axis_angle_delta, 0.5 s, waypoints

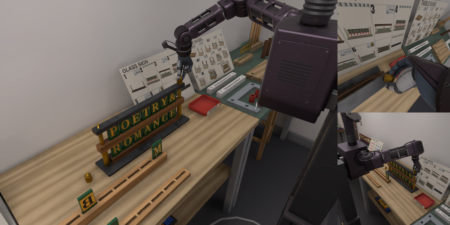R 533 -142 239, -12 39 -91, 30 -86 -41, 19, tips 14 22 105, 21 53 105, 6 55 106, -9 36 47, -18 35 43. Base. Camera -36 652 729, 51 -64 -58, -78 -62 -1

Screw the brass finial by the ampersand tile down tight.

position: -0.3 0.3 -0.2; rotation: 0.00 0.02 -1.00 44.3; gripper: 0.4; thumb: 0.4 2.2 -0.7; index: -0.2 -1.0 -0.3; middle: -0.1 -1.3 -0.6; ring: 0.0 0.0 0.0; little: 0.0 -0.1 0.0
base: 0.0 0.0 0.0
